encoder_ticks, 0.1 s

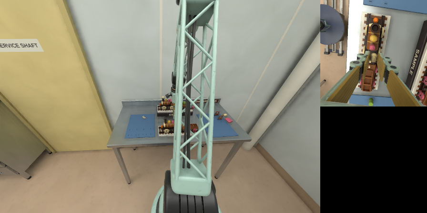R joints 58 28 123 -2 29 -95, 348 -530 1098, -1 -2 -100, 62 -78 1, 23. Torso joints 244. Base. Camera 31 138 1691, 48 -67 -57, -81 -58 0
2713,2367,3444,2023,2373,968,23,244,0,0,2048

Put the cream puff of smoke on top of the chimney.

2668,2356,3449,2049,2385,989,21,244,0,0,2048
